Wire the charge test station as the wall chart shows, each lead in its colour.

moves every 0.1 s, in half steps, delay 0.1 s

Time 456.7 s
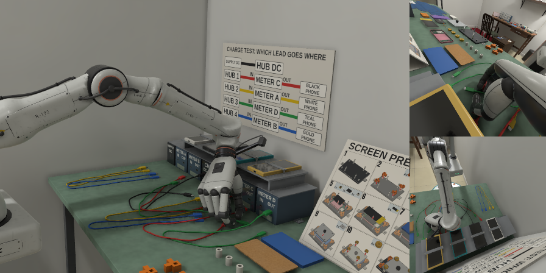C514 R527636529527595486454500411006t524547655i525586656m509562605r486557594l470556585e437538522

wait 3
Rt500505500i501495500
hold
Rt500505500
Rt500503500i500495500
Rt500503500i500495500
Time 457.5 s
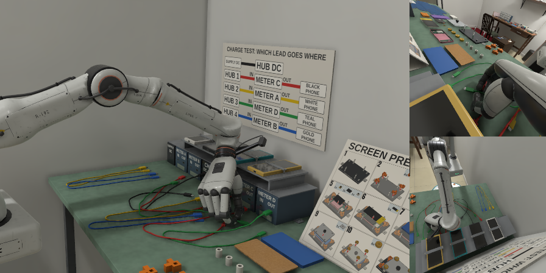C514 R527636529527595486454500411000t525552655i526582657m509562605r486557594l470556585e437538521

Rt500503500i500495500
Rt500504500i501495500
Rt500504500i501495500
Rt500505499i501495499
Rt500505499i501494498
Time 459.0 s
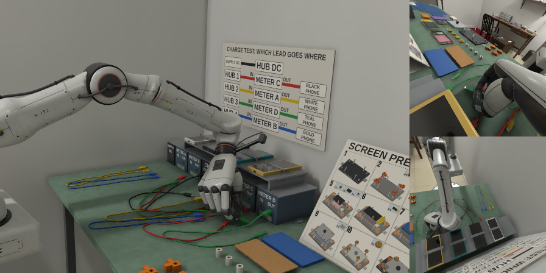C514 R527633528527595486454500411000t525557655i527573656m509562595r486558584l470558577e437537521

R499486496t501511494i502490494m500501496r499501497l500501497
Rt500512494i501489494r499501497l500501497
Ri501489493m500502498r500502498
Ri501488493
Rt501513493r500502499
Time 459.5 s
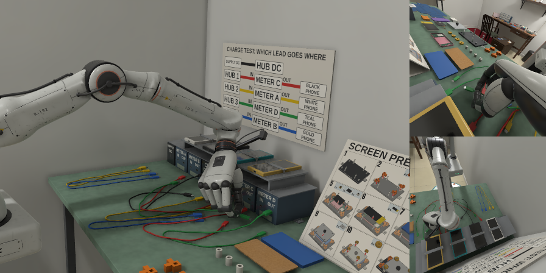C514 R527631528527595486454500411000t526557655i528573657m509563590r486559580l469559572e436535520

hold
hold
Rt502514492i503487492
hold
hold
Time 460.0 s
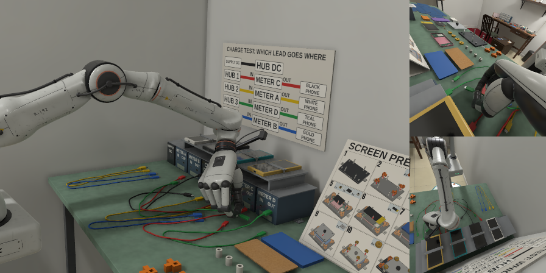C514 R527631528527595486454500411000t525557655i527573657m510564589r486561579l469559572e436535521

Rt502515492i503486492
R499498498500494500500
R500496500500480500500i503486491
R500494500500470500500t502516491i503485491
R499492498500468500500t502518490i503484490
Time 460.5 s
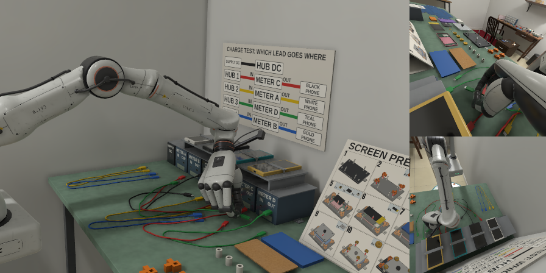C514 R528631528528595489463500407000t525557655i527573657m510564589r486561579l469559572e435532520

R499492498500466500500t502519489i503483489
R500492500499466498500
R500494500499468498500
R500494500500466500500
R502494501500466500500
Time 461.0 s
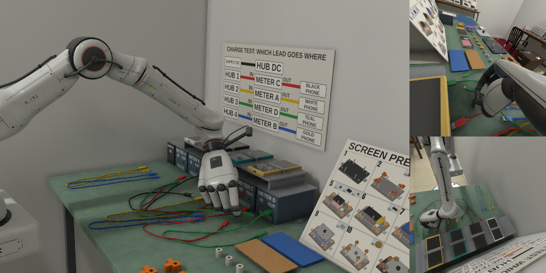C514 R529630528531595498494500400000t525557655i528573657m510564589r486561579l469559572e428520517

R507494502500466500500
R512494505500466500500
R514492506502466499500
R515494508502468499500
R517494508500468500500
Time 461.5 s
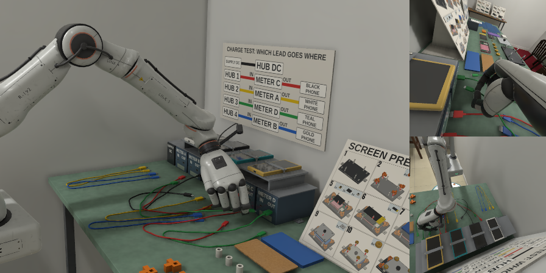C514 R532628530530595508527500404000t525557655i528573657m510564589r486561579l469559572e424513513

R514494506500472500500
hold
R500498500501496498500
hold
hold
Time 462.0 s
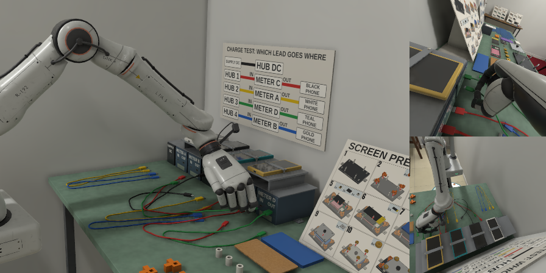C514 R534628532528595513543500410000t526557655i528573657m510564589r486561579l469559572e422510511

hold
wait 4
R504498499501494498500
R507498502502488493500
R507498504504486493500
R505498505505488495500
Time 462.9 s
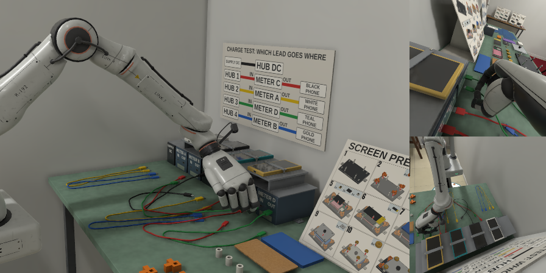C514 R535628532530594515546500411000t526557655i528573657m510564589r486561579l469559572e422509510

hold
hold
hold
hold
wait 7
R502498499
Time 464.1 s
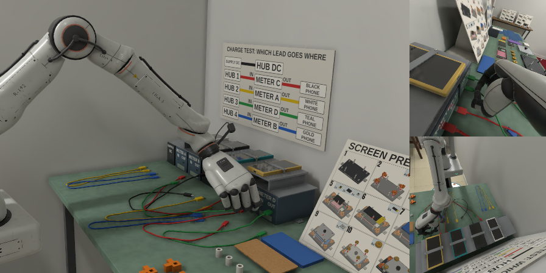C514 R536628533531593519551500414000t526557655i528573657m510564589r486561579l469559572e421508509

R504498501
R505498503
R503498503
R503498503
hold
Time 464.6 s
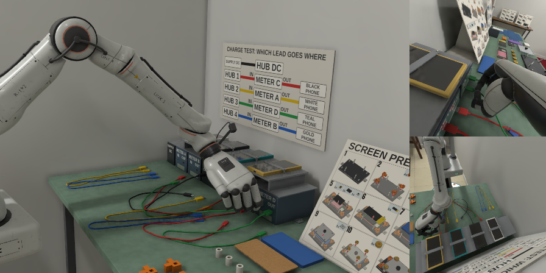C514 R537628534531593519551500414000t526557655i528573657m510564589r486561579l469559572e422509510

hold
hold
R498496499
hold
R498498499
R498500501
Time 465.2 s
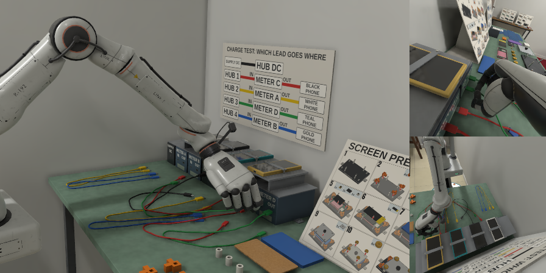C514 R537628534531593519551500414000t526557655i528573657m510564589r486561579l469559572e422509509

R499498502
R501498502
R502498501
hold
hold
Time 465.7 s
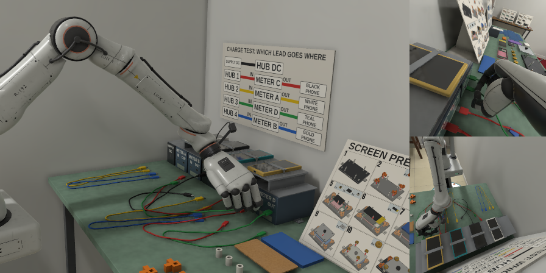C514 R537628534531593519551500414000t525557655i528573657m510564589r486561579l469559572e422509510

R497498497
R495498495
hold
R496498499
hold
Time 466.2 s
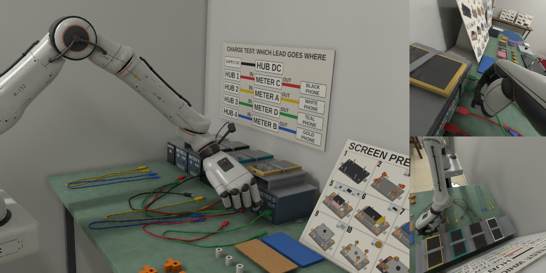C514 R536628534531593519551500414000t526557655i528573657m510564589r486561579l469559572e421508509

R498498499
hold
hold
hold
hold
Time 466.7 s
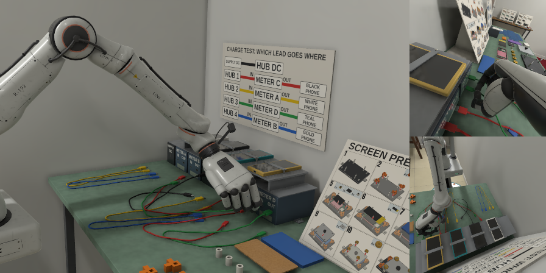C514 R536628534531593519551500414000t526557655i528573657m510564589r486561579l469559572e421508509

hold
hold
R499498498501494498500
R499498498501492498500
R499496496501494498500
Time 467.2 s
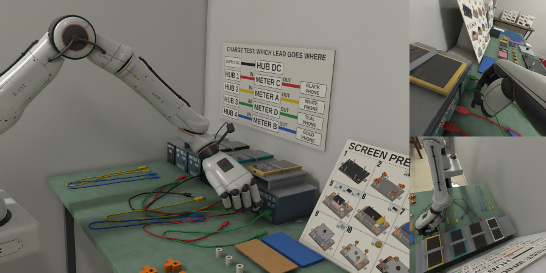C514 R536628533531593520553500415000t526557655i528573657m510564589r486561579l469559572e421508509

hold
R498498499500500500500
hold
hold
hold
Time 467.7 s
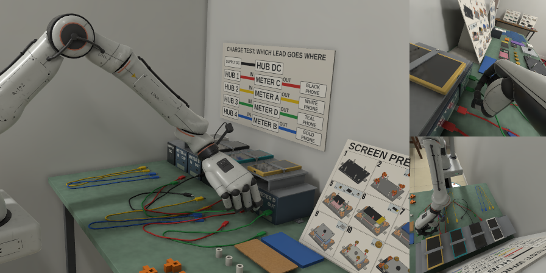C514 R536628533531593521554500416000t526557655i528573657m510564589r486561579l469559572e421507508

hold
hold
hold
R499498498501500498500
R499496498503502495500
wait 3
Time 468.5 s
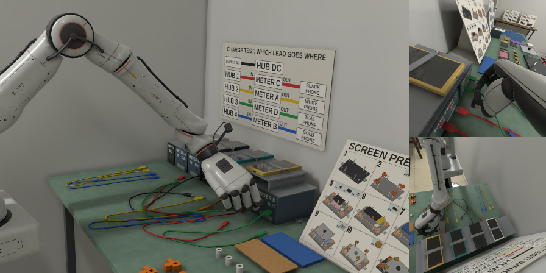C514 R537628533534592521554500416000t526557655i528573657m510564589r486561579l469559572e420507508

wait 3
R500498500
R502498499
R504498501
R505498503
hold
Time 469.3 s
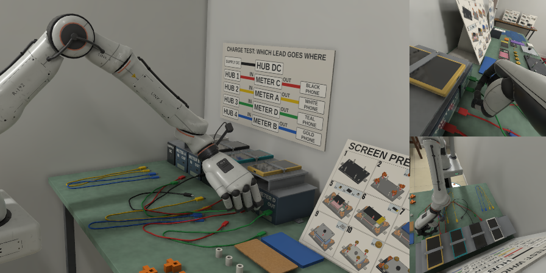C514 R537628534534592521554500416000t526557655i528573656m510564589r486561579l469559572e421507508

hold
hold
R501498502499502502500
R501498502497506505500
R503500503495508505500
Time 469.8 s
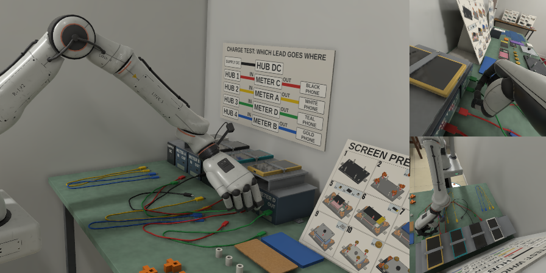C514 R537628534532593520552500414000t526557655i528573656m510564589r486561579l469559572e421508509

R503500503495506505500
hold
hold
hold
R503496503
R504496507
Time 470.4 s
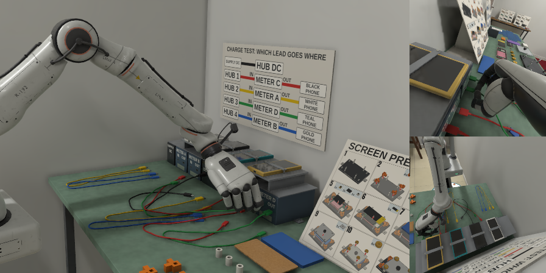C514 R538628534530594517549500413000t525558655i528573656m510564589r486561579l469559572e423510510

hold
hold
hold
R506496500
hold
R506498500
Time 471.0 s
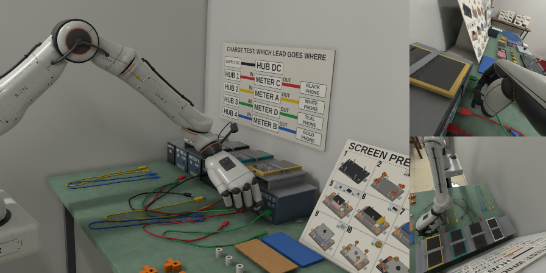C514 R538628534531594517549499413000t525558655i527573656m510564589r486561579l469559572e423510510

hold
hold
hold
R505496505
hold
